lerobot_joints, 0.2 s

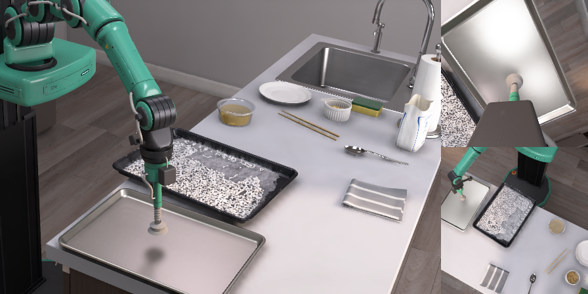R joints 25 53 11 59 0 51 -1, 604 -248 38, 10 -4 -99, -41 -91 0, 40. Torso joints 792. Camera 1167 -1298 886, -34 82 -47, 90 43 9
{"j1.pos": 24.7, "j2.pos": 53.4, "j3.pos": 11.1, "j4.pos": 58.6, "j5.pos": 0.3, "j6.pos": 50.6, "j7.pos": -0.5, "grip.pos": 100, "t1.pos": 792.1}

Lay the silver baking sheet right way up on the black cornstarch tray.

{"j1.pos": 24.6, "j2.pos": 54.5, "j3.pos": 11.7, "j4.pos": 58.4, "j5.pos": 0.3, "j6.pos": 49.2, "j7.pos": -0.4, "grip.pos": 100, "t1.pos": 792.1}
